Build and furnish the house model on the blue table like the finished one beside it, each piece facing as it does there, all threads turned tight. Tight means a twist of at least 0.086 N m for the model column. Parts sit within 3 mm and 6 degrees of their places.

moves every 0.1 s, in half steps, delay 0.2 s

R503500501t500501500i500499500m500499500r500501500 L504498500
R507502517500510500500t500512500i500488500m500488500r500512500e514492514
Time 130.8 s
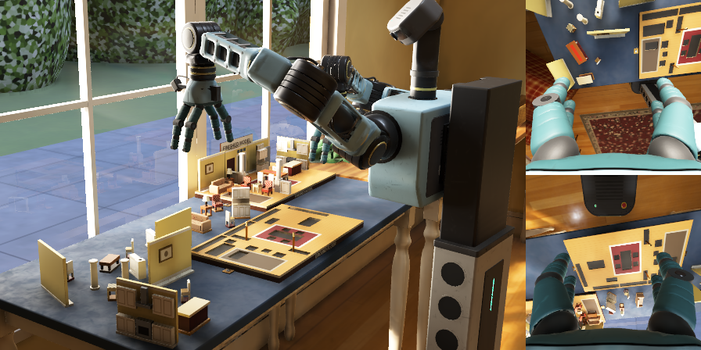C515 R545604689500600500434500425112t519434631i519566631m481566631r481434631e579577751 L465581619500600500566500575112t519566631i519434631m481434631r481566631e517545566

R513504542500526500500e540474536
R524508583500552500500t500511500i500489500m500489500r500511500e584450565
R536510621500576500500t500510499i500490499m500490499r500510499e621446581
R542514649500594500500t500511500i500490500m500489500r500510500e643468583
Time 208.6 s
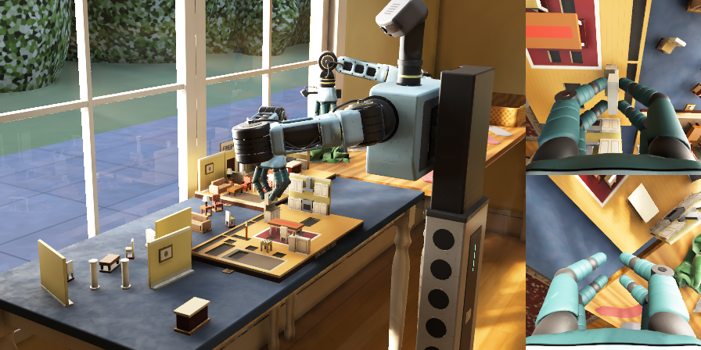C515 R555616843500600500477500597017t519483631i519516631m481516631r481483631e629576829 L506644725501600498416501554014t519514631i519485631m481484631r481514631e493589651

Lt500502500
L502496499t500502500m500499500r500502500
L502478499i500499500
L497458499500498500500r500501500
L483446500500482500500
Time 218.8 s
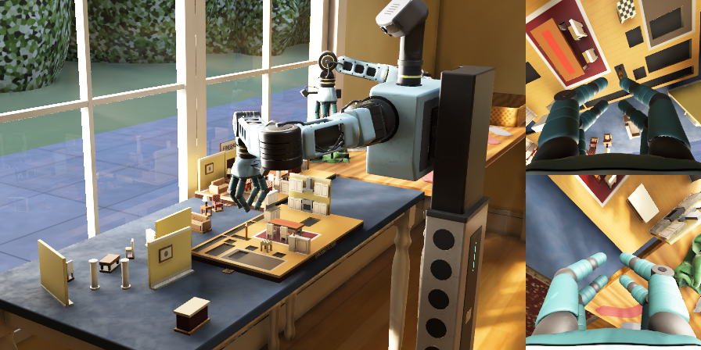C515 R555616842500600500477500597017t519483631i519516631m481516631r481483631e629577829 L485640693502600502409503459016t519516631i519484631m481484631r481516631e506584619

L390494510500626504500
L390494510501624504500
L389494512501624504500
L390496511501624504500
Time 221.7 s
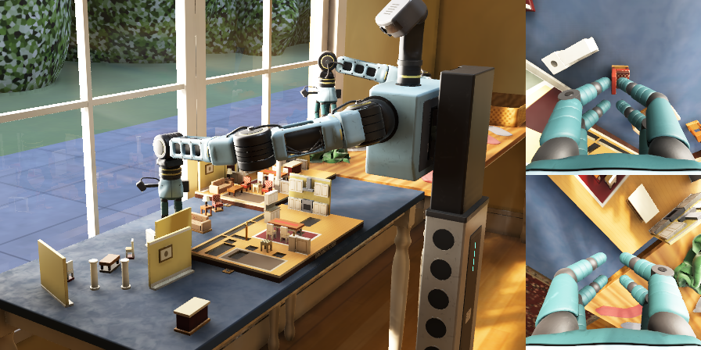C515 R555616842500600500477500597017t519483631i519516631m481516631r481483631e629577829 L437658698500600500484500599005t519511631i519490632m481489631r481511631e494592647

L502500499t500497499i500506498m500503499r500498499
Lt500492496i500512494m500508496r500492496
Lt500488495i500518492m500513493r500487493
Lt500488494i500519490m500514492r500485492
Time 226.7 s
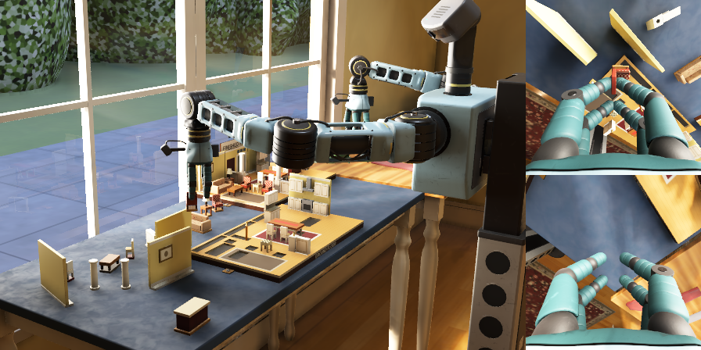C515 R577616804500600500477500597017t519483631i519516631m481516631r481483631e651577791 L460622659500600500481500598000t519509631i519492632m481495630r481506630e515579607

L562508503502414499500
L573520505501396497500
L582528506501384497500
L585532507501378497500
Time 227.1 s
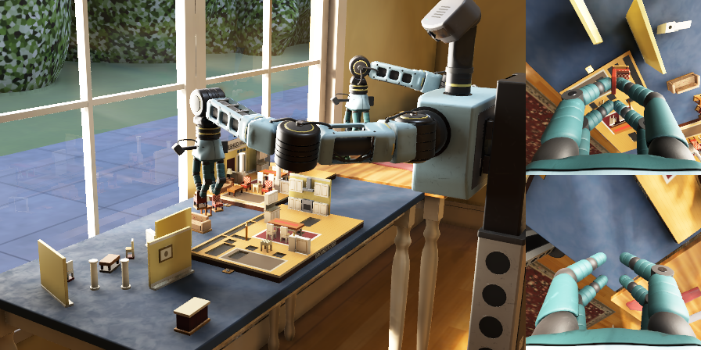C515 R577616804500600500477500597017t519483631i519516631m481516631r481483631e651577791 L468623660500600501443499582000t519509631i519492632m481495630r481506630e517580601

L587534506501376497500
L588536506500376496500
L587536506500376496500
L587538506500376496500
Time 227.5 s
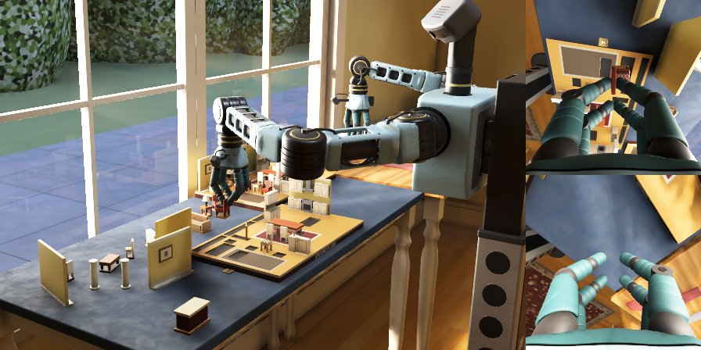C515 R577616804500600500477500597017t519483631i519516631m481516631r481483631e651577791 L482628662500600501403499526000t519509631i519492632m481495630r481506630e520583594

L587540506502376495500e514506475
L587542506502378495500e513504478
L582550506502384495500
L576560506500394496500
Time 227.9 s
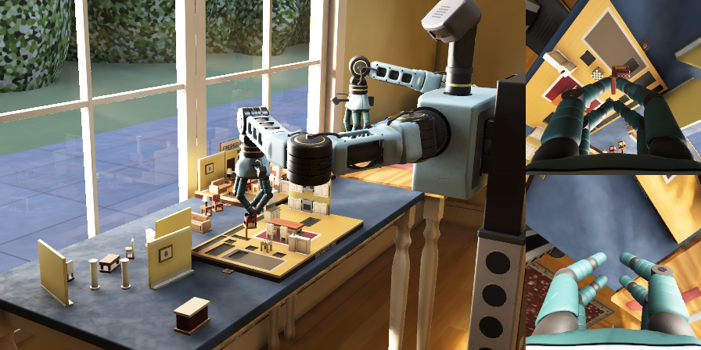C515 R577616804500600500477500597017t519483631i519516631m481516631r481483631e651576791 L496635663500600502410501457000t519509631i519492632m481495630r481506630e522584590

L557566503500418496500
L538568502500448496500
L519558499501474497500
L508542499
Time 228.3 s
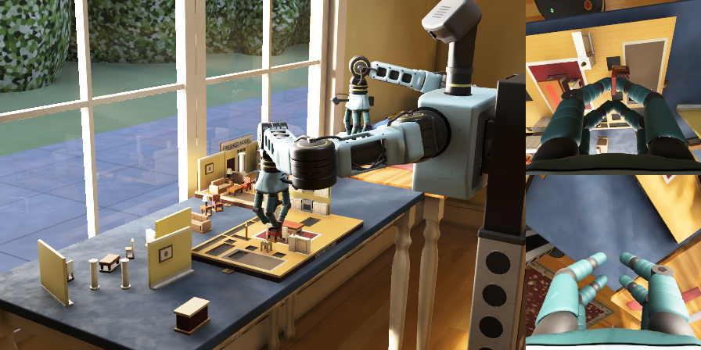C515 R577616804500600500477500597017t519483631i519516631m481516631r481483631e651577791 L506645664501600503442503418000t519509631i519492632m481495630r481506630e524587588

L504526499
L502514499
hold
L502502499
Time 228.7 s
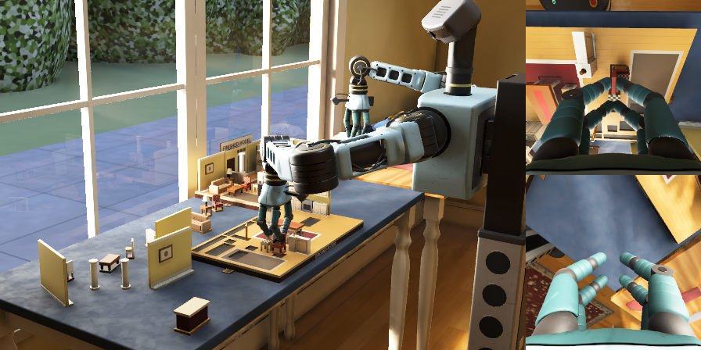C515 R577616804500600500477500597017t519483631i519516631m481516631r481483631e651577791 L507651664502600503446503416000t519509631i519492632m481495630r481506630e524588588

hold
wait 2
L501502502498500501500
L502504506
L502506506
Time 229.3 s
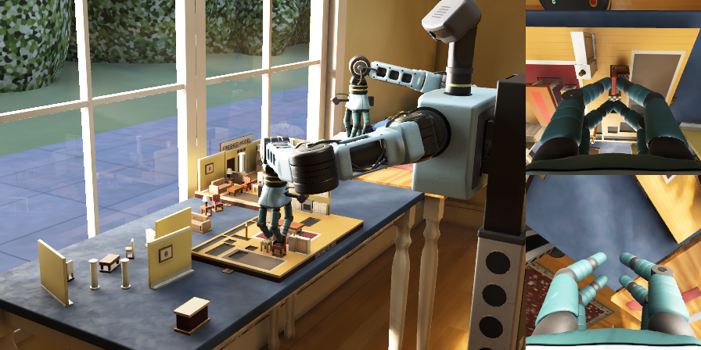C515 R577616804500600500477500597017t519483631i519516631m481516631r481483631e651577791 L507652664501600503446503416000t519509631i519492632m481495630r481506630e524588588

L503506503
L502506499
L502506499
L501506497
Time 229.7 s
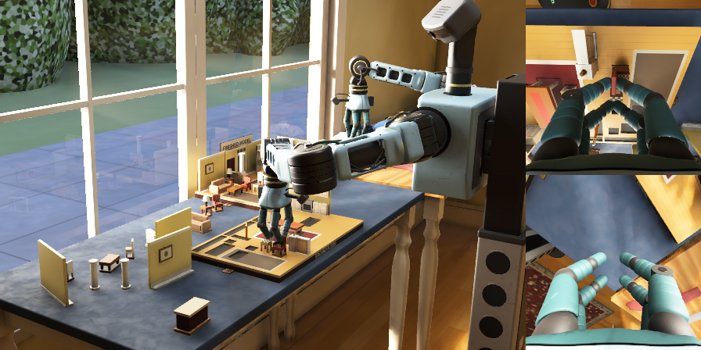C515 R577616804500600500477500597017t519483631i519516631m481516631r481483631e651577791 L507653665501600502446503416000t519509631i519492632m481495630r481506630e523589589

hold
hold
hold
L502498499
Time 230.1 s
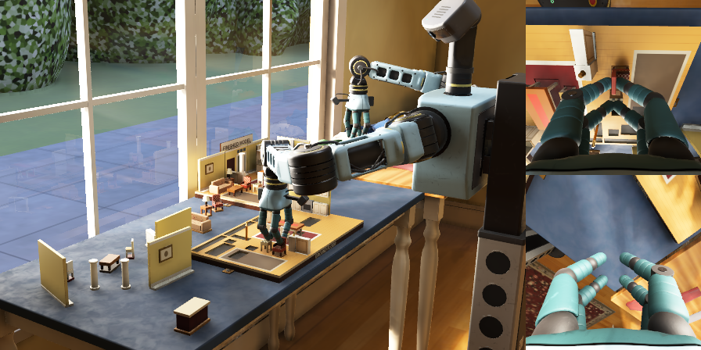C515 R577616804500600500477500597017t519483631i519516631m481516631r481483631e651577791 L507654665501600502446503416000t519509631i519492632m481495630r481506630e523589589

hold
L502500499
L502504499
Lt500494498i500510496m500507497r500493497
Lt501500500i500501500m500501500r500501500
Lt500502500i500498500m500498500r500502500
Lt500504500i500496500m500496500r500504500
